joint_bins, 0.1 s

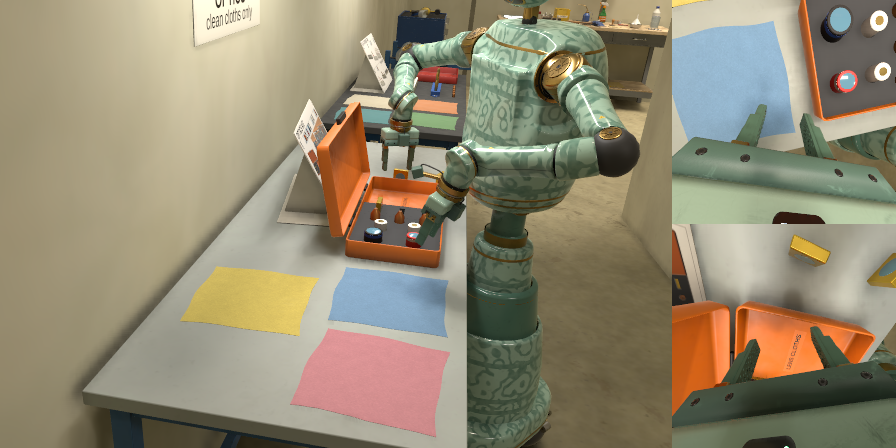R joints 59 70 -93 137 -150 90 -48, 262 -272 98, 0 0 -100, -100 -4 0, 72. L joints 43 75 -64 123 85 -67 19, 374 295 125, 23 -25 -94, -73 -68 0, 48. Torso joints 429. Base. Camera 901 1540 726, -22 -89 -40, -97 22 5

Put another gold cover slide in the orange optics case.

124 137 129 129 130 122 137 166 128 128 128 128 128 128 128 111 128 128 128 128
